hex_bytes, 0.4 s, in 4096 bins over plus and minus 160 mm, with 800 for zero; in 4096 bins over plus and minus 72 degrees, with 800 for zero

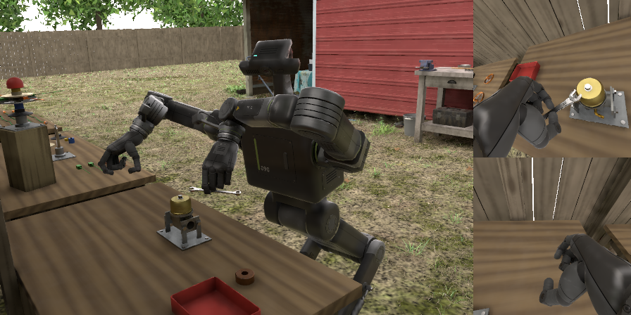R -348 381 1165, 8 88 -46, -98 0 -18, 24, tips 17 20 106, 16 74 107, 6 43 74, -10 40 66, -21 40 59. L -81 393 1029, -13 99 3, 30 1 95, 0, tips 18 -35 106, 19 -56 108, 7 -45 64, -10 -42 57, -22 -41 52. Base. Camera 1378, -1 28 96, 100 4 0

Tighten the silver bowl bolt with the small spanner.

7FC8027FF800800800BF28008008008008008008008008008008008008008008008B793885087882B53AFFF800800800800800800800800800800800800800800800800800800
